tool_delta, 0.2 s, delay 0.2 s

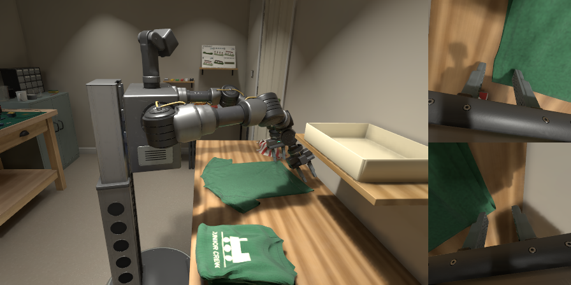R 446 504 953, 49 84 -23, 87 -47 16, 40. L 385 535 1228, 22 97 -10, -96 20 -17, 44. Base. Camera 566, 1 34 94, 100 -2 0

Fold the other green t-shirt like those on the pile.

R518510477503495523507 L493517463507494476500 B500500500
